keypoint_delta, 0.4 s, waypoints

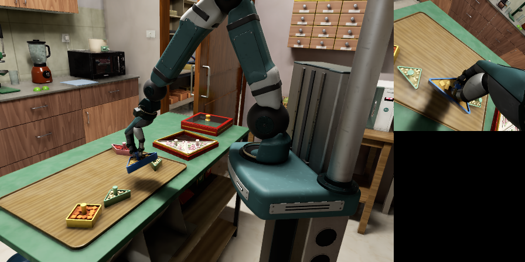R -188 400 850, 18 96 -23, -80 28 54, 5, tips 16 38 124, 21 61 126, 4 55 124. Base. Camera 519, 1 34 94, 100 -4 0

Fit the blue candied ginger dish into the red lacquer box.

R565498646459506498476501502t501507498i500491497m500500500 B500500500
